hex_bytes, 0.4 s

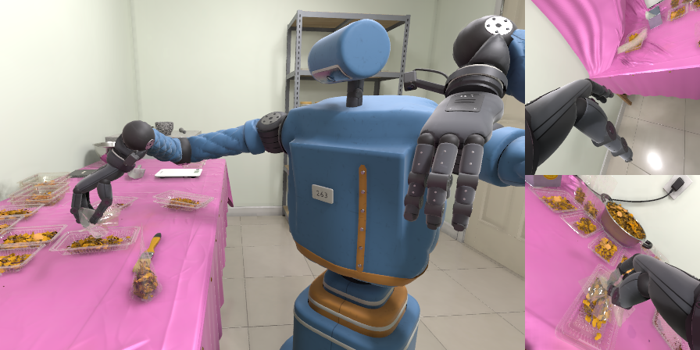R -387 265 682, 0 100 0, -97 0 -23, 0, tips 22 53 117, 25 68 123, 6 46 123, -13 52 121. L 216 111 367, 0 100 0, 64 0 77, 96, tips 17 13 122, 29 -106 123, 6 -107 125, -18 -107 121. Camera 335, 0 22 98, 100 -1 0

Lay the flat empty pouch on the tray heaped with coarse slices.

7FF80685E800800800FFF800800800800800800800800800800800800801800800800800800000800800800800800800800800800800800800
